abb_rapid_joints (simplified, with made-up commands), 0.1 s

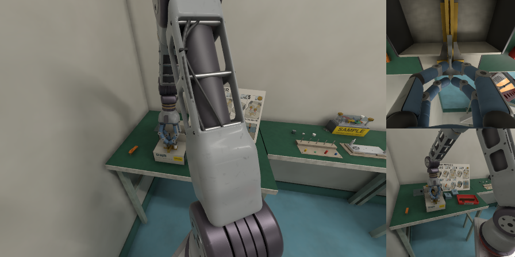R joints 31 30 110 7 52 114, 698 -221 921, -13 20 -97, -87 -50 1, 5, tips 18 -11 146, 18 10 146, -18 8 146, -18 -9 145. Torso joints 403. Base. Head -50 37. Camera 270 123 1388, 51 -62 -60, -77 -64 0
MoveAbsJ [31.2,30.3,109.8,7.4,52.2,113.7], v10, fine, tool0;
g_MoveTo 5.2;
Set_thumb [18.3,-10.7,146.4];
Set_index [18.4,10.5,146.4];
Set_middle [-18.4,7.8,145.6];
Set_ring [-18.4,-8.8,145.5];
Set_torso [402.7];
Set_base [0.0,0.0,0.0];
Set_head [-50.5,36.8];

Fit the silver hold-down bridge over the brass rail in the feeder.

MoveAbsJ [31.2,29.2,109.5,7.2,53.6,113.8], v50, fine, tool0;
g_MoveTo 24.8;
Set_thumb [18.3,-21.4,146.4];
Set_index [18.4,21.8,146.3];
Set_middle [-18.4,20.1,146.6];
Set_ring [-18.4,-20.6,146.5];
Set_base [-0.1,0.1,0.0];
